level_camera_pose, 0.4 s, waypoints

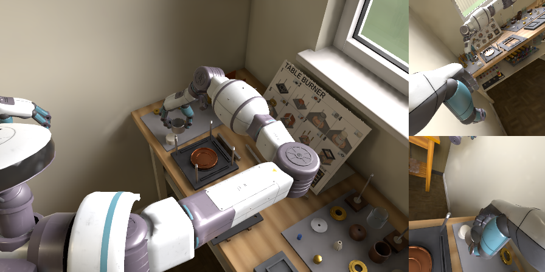R -104 1010 961, 0 100 1, -98 -1 18, 46, tips 22 23 153, 34 90 154, 9 90 154. L -542 843 753, 0 100 1, -87 1 -48, 58, tips 21 -19 153, 30 -97 154, 6 -97 155. Base. Camera 1100, 0 75 66, 100 0 0
R474752490500600501402499518046t500500500i500500500m500500500 L364711438500600501413501452058t500500500i500500500m500500500 B500500500

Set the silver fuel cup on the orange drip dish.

R494746466500600500403500523031t501518497i499490498m500492498 L364711438500600501413500452058m500500499
